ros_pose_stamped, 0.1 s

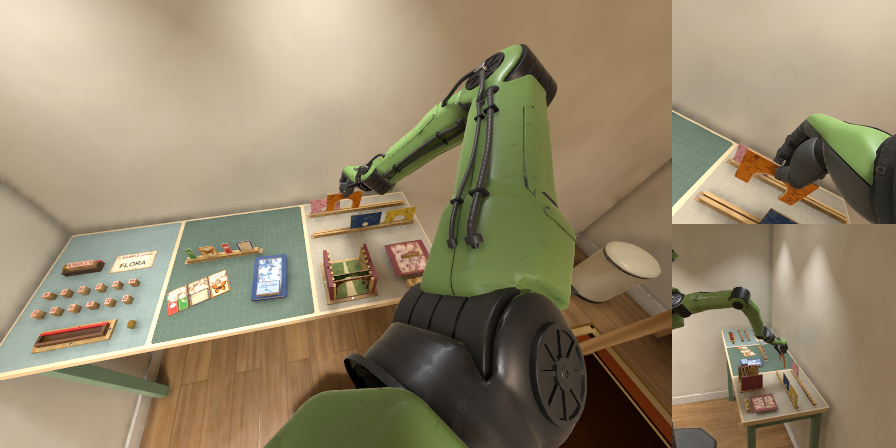R 520 -483 219, 26 4 -96, 83 -53 20, 0, tips 15 40 124, 24 52 125, 5 52 125, -10 43 55. Base. Head -43 49. Camera 107 -54 749, 48 -45 -76, -68 -73 0
pose: {position: {x: 0.5204, y: -0.4829, z: 0.2195}, orientation: {x: 0.865, y: 0.484, z: 0.125, w: 0.047}}
gripper: {position: 0.0000}
thumb: {thumb_x: 0.0148, thumb_y: 0.0398, thumb_z: 0.1239}
index: {index_x: 0.0240, index_y: 0.0520, index_z: 0.1252}
middle: {middle_x: 0.0055, middle_y: 0.0525, middle_z: 0.1251}
ring: {ring_x: -0.0100, ring_y: 0.0430, ring_z: 0.0553}
base: {forward: 0.0000, left: 0.0000, turn_left: 0.000}
head: {pan: -0.754, tilt: 0.856}

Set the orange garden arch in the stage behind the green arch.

pose: {position: {x: 0.4902, y: -0.4400, z: 0.2123}, orientation: {x: 0.868, y: 0.478, z: 0.123, w: 0.057}}
thumb: {thumb_x: 0.0170, thumb_y: 0.0549, thumb_z: 0.1180}
index: {index_x: 0.0216, index_y: 0.0442, index_z: 0.1221}
middle: {middle_x: 0.0057, middle_y: 0.0465, middle_z: 0.1211}
ring: {ring_x: -0.0100, ring_y: 0.0430, ring_z: 0.0552}
base: {forward: 0.0000, left: 0.0000, turn_left: 0.001}
